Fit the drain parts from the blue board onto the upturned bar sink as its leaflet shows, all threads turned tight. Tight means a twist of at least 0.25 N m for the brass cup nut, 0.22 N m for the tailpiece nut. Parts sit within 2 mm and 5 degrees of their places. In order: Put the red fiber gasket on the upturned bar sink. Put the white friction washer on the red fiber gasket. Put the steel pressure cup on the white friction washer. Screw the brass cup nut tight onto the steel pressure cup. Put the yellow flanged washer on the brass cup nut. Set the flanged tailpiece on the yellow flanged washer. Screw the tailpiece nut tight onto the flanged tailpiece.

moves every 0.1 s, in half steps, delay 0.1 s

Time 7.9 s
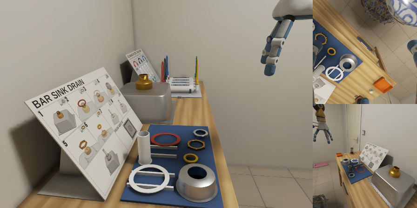C521 R573527360501600500512500401142t500418647i571541647m429541647e653454370

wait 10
B501497499
B502491496
B504482493
B507473490
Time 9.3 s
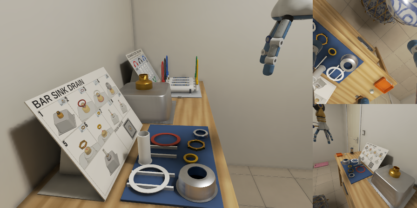C521 R573527362501600500512500401142t500418647i571541647m429541647e652454371

B509464486
B511456482
B512450480
B513445478
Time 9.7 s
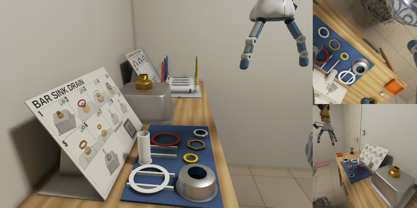C521 R568527381501600500508500400142t500418647i571541647m429541647e648454386

B514440477
B515436475
B515435474
B515435475
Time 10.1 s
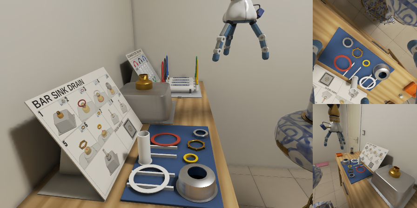C521 R561527412501600500501500400142t500418647i571541647m429541647e641454412

B515436475
B515439476
B514443478
B512448480
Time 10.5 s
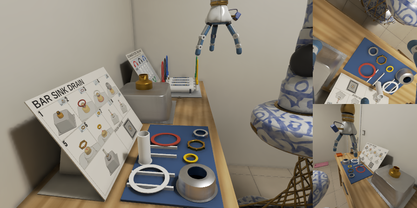C521 R557527447501600500493500400142t500418647i571541647m429541647e636454441

B511454482
B510462485
B507470488
B505479492
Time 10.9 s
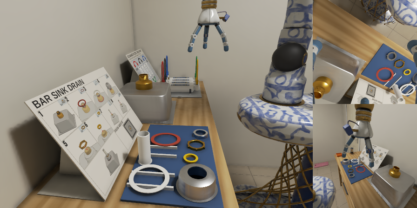C521 R555527472501600500488500401142t500418647i571541647m429541647e634454462

B503488495
hold
hold
hold
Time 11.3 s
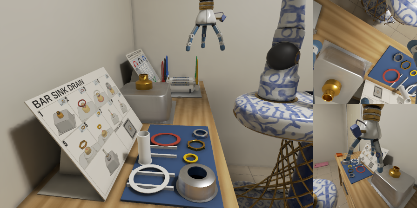C521 R555527480501600500486500401142t500418647i571541647m429541647e634454468

hold
hold
hold
R489514488500512500500t500505500i496498500m504498500
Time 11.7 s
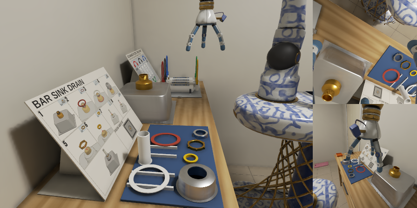C521 R555527479501600500486500401142t500418647i571541647m429541647e634454468

R478530472500528502500t500510500i491495500m509495500
R467542460500544502500t500512500i490494500m510494500
R462548454500556500500t500510500i491495500m509495500
R460552453500564500500t500507500i491495500m509495500
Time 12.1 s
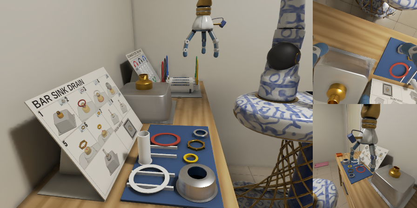C521 R549534473500600500462501408126t500429647i561535647m439535647e629453463

R462552453498568502500t500505500i491495500m509495500
R465550456498568502500t500505500i491495500m509495500
R465546458498568502500t500506500i491495500m509495500
R466544460498568502500t500507500i491494500m509494500
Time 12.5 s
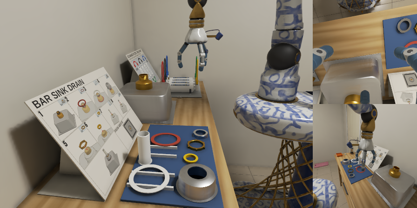C521 R541545463501600501422501438105t500437647i551530647m449530647e617453454

R468544462498568502500t500508500i491494500m509494500
R468544462498568502500t500508500i490494499m510494499
R468542462500568500500t500508499i490494494m510494494e456516454
R470542463500568500500t500508499i489494490m511494490e458518451
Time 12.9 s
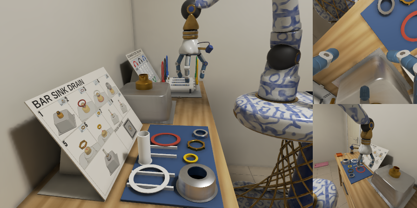C521 R534555455501600500401501485081t500446647i540523646m460523646e606455446

R470542463498568502500t500508500i489494487m511494487e460520453
R470542463498568502500t500511495i490495491m510495491
R470544463498568502500t500512491i491495495m509495495
R470546463498568502500t500512488i497498498m503498498
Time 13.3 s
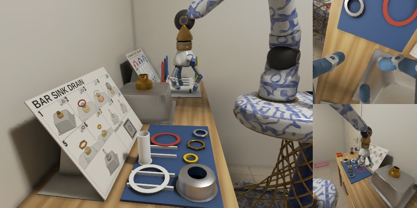C521 R527564447501600501407501536053t500458644i526515634m474515634e597460435

R470544461498568502500t500512490i496498499m504498499
R467546460500568502500t500509495
R467550460500568500500t500507498i498499500m502499500
R467554460498568500500t500497503i497498498m503498498
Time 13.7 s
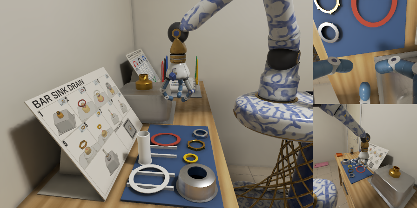C521 R520575438501600501437500578037t500472633i522513632m478513632e588467424

R467556458498566502500t500502500i489493494m511493494e465554448
R467558458498560502500t500498499i500500501m500500501e467556449
R468556462498554502500t500505498i502501502m498501502
R476546470498540502500t500502499i506503503m494504503
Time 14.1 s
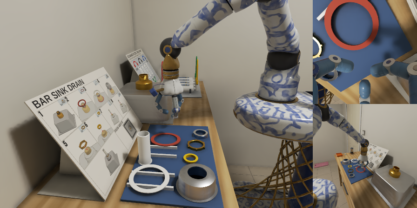C521 R513587429501600501480500598029t500472633i517510630m483510630e580479413

R484534479498526502500i503502501m497502501
R492518489498512502500
hold
R500498500500500500500
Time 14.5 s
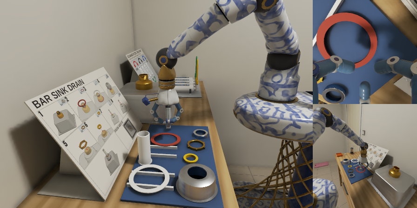C521 R510593426500600500497500600034t500475633i521512632m479512632e575486408

hold
hold
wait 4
R500498502
hold
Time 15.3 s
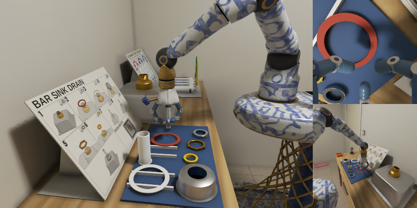C521 R510593426500600500497500600034t500475633i521512632m479512632e575486408

hold
hold
R496508503
R493518507
R490524512
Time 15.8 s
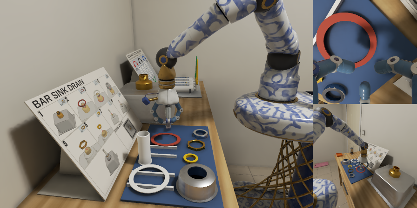C521 R510594426500600500497500600034t500475633i521512632m479512632e575486408

R490526512
R491526508
R493524507
R497520505
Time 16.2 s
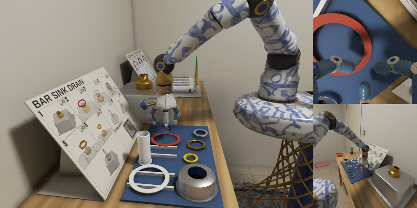C521 R508599428501600500497500600034t500475633i521512632m479512632e571490409

R500516500
R500512500
R500510500
hold
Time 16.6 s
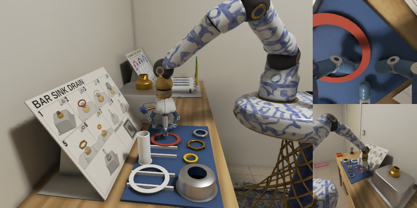C521 R507603429500600500497500600034t500475633i521512632m479512632e569492409

hold
hold
hold
R500502502
hold
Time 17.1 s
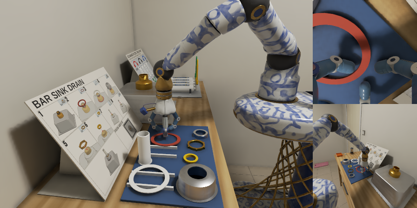C521 R507604429500600500497500600034t500475633i521512632m479512632e569492409

R500502500
hold
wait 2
Rt500506500i496497500m504498500
hold
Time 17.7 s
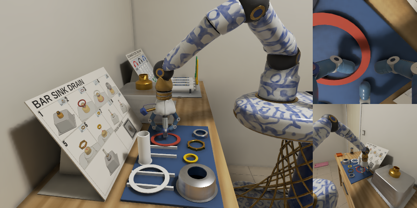C521 R507604429500600500497500600034t500475633i521512632m479512632e569493409

Rm504497500
Rt500503500i496498500m504497500
Rt500503500i496498500m504497500
Rt500503500i496498500m504498500
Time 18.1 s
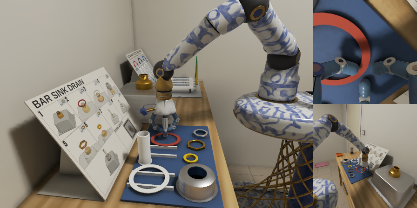C521 R507604429500600500497500600022t500481633i517509633m484509633e569493409

Rt500504500i496498500m504498500
Rt500504500i496498500m504498500
Rt500504500i496498500m504498500
Rt500504500i496498500m504498500
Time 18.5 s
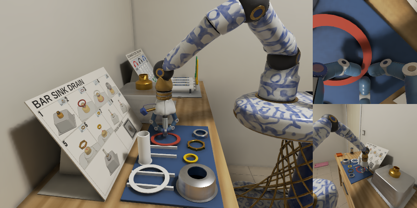C521 R507604429500600500497500600012t500486633i512507633m488507633e569493409

Rt500504500i496497500m504498500
Rt500505500i496497500m504497500
Rt500505500i496497500m504497500
Rt500505500i495498500m504497500
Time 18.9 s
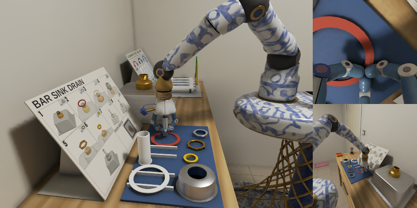C521 R507604429500600500497500600002t500491633i508504633m492504633e569493409

R500502500t500501499i498500499m501499499
Rt500504497i495497496m505497496
Rt500505496i494496495m507496495
Rt500505497
hold
hold
R502502500
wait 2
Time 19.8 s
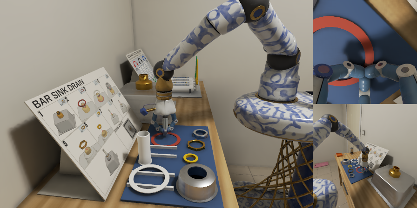C521 R507604429500600500497500600000t500492633i507504633m493504633e569493409

R500502500
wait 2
R500494500
R500486502
R500482502
R500482500
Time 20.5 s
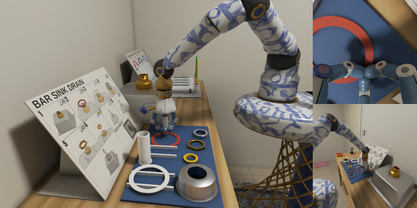C521 R507602429500600500497500600000t500492633i507504633m493503633e569492410

R500482500
R500482500
R500488500
hold
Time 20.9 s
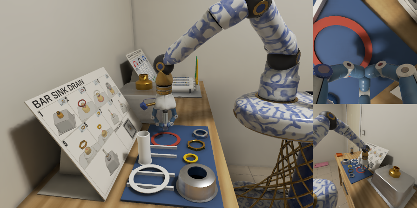C521 R507599429500600500497500600000t500492633i507504633m493503633e571490410

Rt500503498i496498497m505498497
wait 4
R500500498
hold
hold
hold
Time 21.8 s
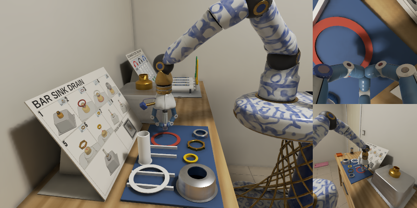C521 R507599429500600500497500600000t500492633i507504633m493503633e571490410

R500500502t500502499i497499498m503499498
R500502502t500494500i504503499m496503499
R500504502t500486501i512507499m488507499
R501504504t500484500i514508500m486508500
R501506506t500489499
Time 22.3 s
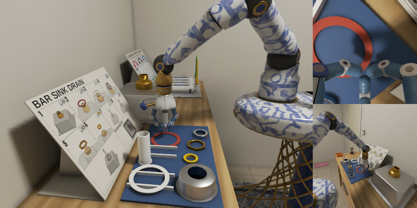C521 R507599429500600500497500600015t500483634i512507632m487507632e571490410

R499508506
R499512506
R499514504
R500514502
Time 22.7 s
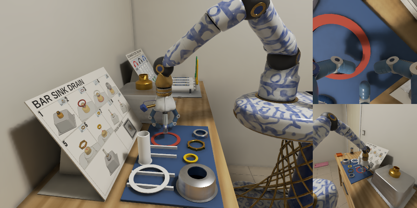C521 R507602430500600500497500600033t500476632i521512633m479512633e570491410

R500512500
R500512500
R500510500
hold
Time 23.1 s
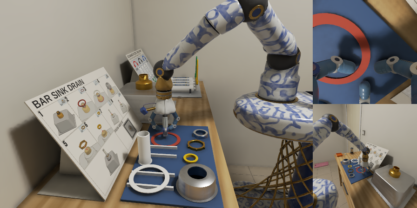C521 R507604430500600500497500600033t500475632i521512633m479512633e568492410

hold
hold
R500500500
hold
R500502500
hold
R500502500
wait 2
Rt500506500i495497500m505498500
hold
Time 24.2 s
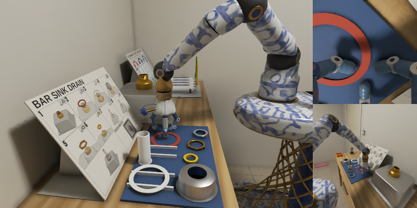C521 R507605430500600500497500600033t500475632i521512633m479512633e568493410

Rm505498500
Rt500503500i495497500m504497500
Rt500503500i496497500m504497500
Rt500503500i496497500m504497500
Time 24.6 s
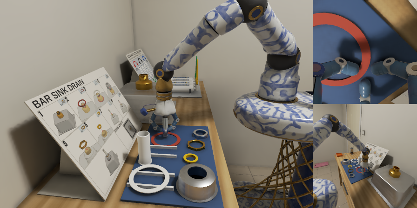C521 R507605430500600500497500600022t500481632i516509633m484510633e568493410

Rt500504500i495497500m504497500
Rt500498500m504498500
Ri499500500m504498500
Rt500501499i498499498m502499498
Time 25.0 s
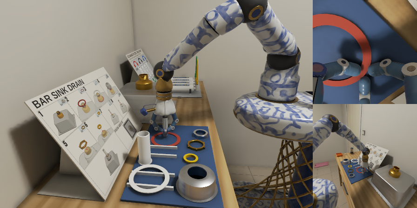C521 R507605430500600500497500600014t500484633i512507633m488507633e568493410

Rt500505498i496498497m504498497
hold
hold
R500502502i497497498m502497498
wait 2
